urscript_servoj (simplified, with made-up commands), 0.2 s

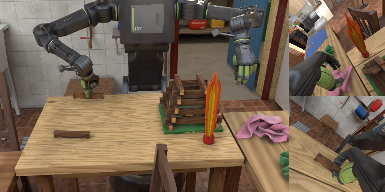R joints 63 62 -84 108 101 -100 -129, 292 -299 58, 0 0 -100, -100 8 0, 13, tips 16 33 124, 23 62 125, 6 61 125, -10 40 59, -21 40 53. L joints 81 67 -76 103 65 -68 40, 534 337 222, -1 0 -100, -100 -2 1, 30, tips 15 -24 124, 24 -69 125, 6 -70 125, -10 -40 66, -22 -40 59. Torso joints 443. Base. Camera 1632 -93 733, -89 4 -46, 5 100 -1
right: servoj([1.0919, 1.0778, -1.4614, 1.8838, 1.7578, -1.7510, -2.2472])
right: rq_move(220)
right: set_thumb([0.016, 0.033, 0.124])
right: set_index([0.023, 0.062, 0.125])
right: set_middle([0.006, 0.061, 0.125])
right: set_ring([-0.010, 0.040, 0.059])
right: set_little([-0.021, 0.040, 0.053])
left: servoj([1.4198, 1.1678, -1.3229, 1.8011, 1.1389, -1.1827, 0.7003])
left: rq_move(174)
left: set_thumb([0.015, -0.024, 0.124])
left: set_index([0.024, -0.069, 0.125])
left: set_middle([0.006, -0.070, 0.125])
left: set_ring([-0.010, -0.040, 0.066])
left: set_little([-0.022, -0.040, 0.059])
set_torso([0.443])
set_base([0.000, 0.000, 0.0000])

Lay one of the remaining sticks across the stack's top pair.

right: servoj([1.1144, 1.0540, -1.4137, 1.8967, 1.8504, -1.7192, -2.0535])
right: rq_move(254)
right: set_thumb([0.017, 0.047, 0.120])
right: set_index([0.022, 0.055, 0.123])
right: set_middle([0.006, 0.054, 0.122])
right: set_ring([-0.010, 0.041, 0.057])
right: set_little([-0.021, 0.041, 0.052])
left: rq_move(175)
left: set_thumb([0.015, -0.025, 0.124])
left: set_ring([-0.010, -0.040, 0.065])
left: set_little([-0.021, -0.040, 0.059])
